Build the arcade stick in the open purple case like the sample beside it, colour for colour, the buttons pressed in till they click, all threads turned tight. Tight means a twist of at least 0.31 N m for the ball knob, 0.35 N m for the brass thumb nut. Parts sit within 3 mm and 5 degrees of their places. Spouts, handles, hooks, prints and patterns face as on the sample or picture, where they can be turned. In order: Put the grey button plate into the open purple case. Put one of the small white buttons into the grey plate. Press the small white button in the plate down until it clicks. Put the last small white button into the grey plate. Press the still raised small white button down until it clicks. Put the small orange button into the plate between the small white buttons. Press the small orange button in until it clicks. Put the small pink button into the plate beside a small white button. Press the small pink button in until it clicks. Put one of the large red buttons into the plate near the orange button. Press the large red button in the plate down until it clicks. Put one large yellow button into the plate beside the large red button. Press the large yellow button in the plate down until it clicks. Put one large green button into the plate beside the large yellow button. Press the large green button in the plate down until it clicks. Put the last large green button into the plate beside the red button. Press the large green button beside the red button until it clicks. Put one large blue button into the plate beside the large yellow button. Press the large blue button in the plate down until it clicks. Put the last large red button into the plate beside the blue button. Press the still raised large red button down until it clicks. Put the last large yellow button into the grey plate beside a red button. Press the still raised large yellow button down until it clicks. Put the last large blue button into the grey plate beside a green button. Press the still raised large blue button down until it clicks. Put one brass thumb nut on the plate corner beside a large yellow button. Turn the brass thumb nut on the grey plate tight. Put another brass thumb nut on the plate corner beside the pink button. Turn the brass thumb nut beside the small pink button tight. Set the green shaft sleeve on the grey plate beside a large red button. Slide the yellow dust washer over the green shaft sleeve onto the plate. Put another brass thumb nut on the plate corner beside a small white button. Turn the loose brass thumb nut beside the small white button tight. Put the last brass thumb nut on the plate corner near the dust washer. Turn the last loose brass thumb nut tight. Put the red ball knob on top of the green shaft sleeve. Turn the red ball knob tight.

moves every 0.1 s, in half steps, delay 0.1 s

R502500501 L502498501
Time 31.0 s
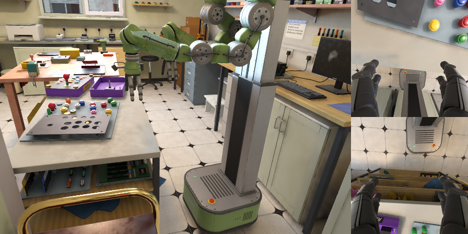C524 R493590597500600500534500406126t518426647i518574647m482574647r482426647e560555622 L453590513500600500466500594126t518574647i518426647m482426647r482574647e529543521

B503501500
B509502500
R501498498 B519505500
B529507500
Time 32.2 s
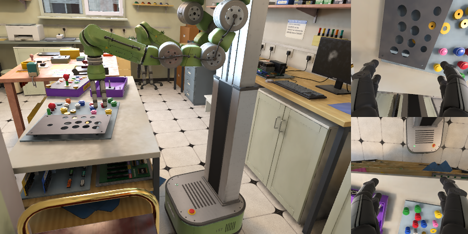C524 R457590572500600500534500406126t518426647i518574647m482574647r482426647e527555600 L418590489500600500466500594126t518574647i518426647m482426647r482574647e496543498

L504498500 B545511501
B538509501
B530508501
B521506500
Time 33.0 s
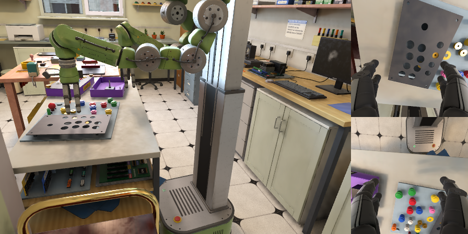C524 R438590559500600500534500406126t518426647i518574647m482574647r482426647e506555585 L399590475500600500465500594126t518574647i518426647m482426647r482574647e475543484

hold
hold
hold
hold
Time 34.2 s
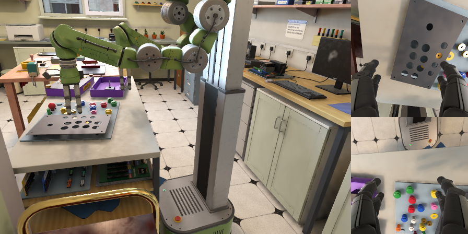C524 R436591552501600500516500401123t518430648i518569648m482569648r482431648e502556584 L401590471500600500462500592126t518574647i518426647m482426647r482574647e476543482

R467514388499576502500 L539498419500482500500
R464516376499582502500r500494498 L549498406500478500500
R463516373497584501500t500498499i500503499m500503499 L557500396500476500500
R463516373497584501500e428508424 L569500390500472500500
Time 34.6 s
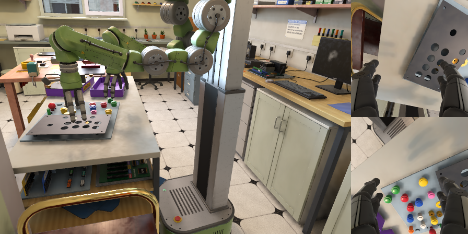C524 R429595529501600501464502407126t518429647i518571647m482571647r482429647e487559574 L409590453500600500449500586126t518574647i518426647m482426647r482574647e481545476

R462516375497584501500e434496420 L578500390501470498500
R462516375497586503500 L586498391499468497500
R461514379497584503500 L593498394499468497500
R464512391497576503500 L602498400498468499500
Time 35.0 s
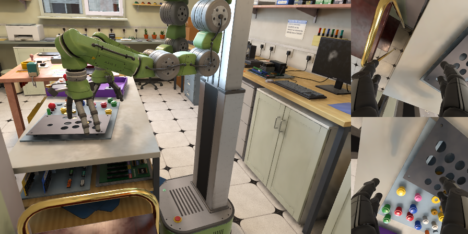C524 R420599500501600501413502450126t518428646i518572647m482572647r482428647e470560552 L428590428500600501430499571126t518574647i518426647m482426647r482574647e493547466

R470512407497564503500 L605500408498468499500
R477510427497552503500 L607498418499468497500
R483508447497538503500 L607498428499468497500
R491506470497522501500 L604498440499470497500
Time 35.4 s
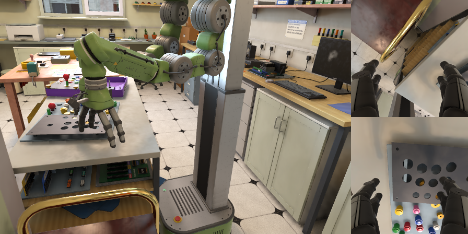C524 R415601484501600501401501484126t518428646i518572647m482572647r482428647e464560542 L447590412500600500417499556126t518574647i518426647m482426647r482574647e501548463

R496504489497510501500 L597498452500474500500
R500502500 L586498461500478500500
L576498470499480497500
L564498477499482497500
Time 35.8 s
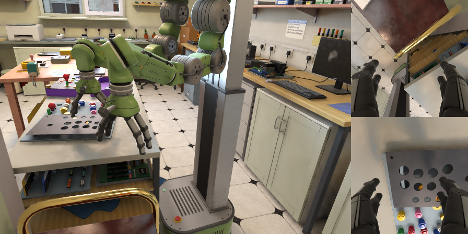C524 R414602481500600500400500491126t518428646i518572647m482572647r482428647e462559538 L466590402499600501408499540126t518574647i518426647m482426647r482574647e510549461

L551498483499486497500
L535498489500490500500
L521498496500494500500
L511498500
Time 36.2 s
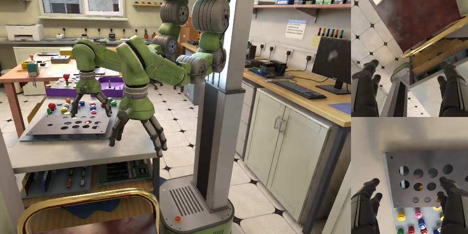C524 R414603481500600500400500491126t518428646i518572647m482572647r482428647e462560539 L475590398499600500405499531126t518574647i518426647m482426647r482574647e515549461

hold
hold
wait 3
R502498505 L502498505
hold
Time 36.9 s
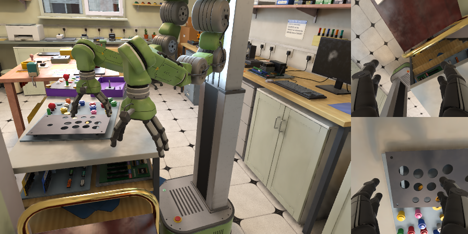C524 R414603481500600500400500491126t518428646i518572647m482572647r482428647e462560539 L476590398500600500405500531126t518574647i518426647m482426647r482574647e515549461

hold
R501496503 L501496503
hold
R501500503
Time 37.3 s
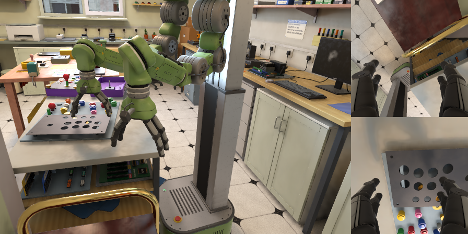C524 R414602481500600500400500491126t518428646i518572647m482572647r482428647e462560539 L476590398500600500405500531126t518574647i518426647m482426647r482574647e515549461

R503512503
R504526506
R506540507
R505546504
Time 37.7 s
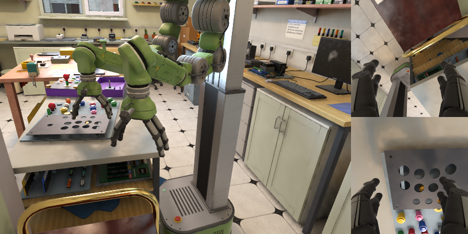C524 R415606482500600500400500491126t518428646i518572647m482572647r482428647e463561539 L476590398500600500405500531126t518574647i518426647m482426647r482574647e515549461

R505542504501500498500
R503532503
R501520503
R501512503
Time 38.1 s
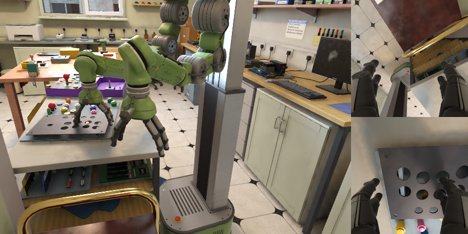C524 R415614482501600501400501491126t518428646i518572647m482572647r482428647e463564540 L476590398500600500405500531126t518574647i518426647m482426647r482574647e515549461

hold
hold
hold
Rt500507500i500494500m500494500r500505500
Rt500513500i500489500m500489500r500511500
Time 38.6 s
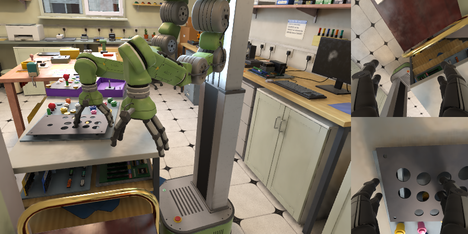C524 R415615482501600501400501491126t518428646i518572647m482572647r482428647e463565540 L476590398500600500405500531126t518574647i518426647m482426647r482574647e515549461

Rt500512500i500488500m500488500r500511500
Rt500503501i500498501m500498501r500502501
Rt500509503i500484504m500483504r500515504
R501498503t500520504i500467504m500467504r500531504
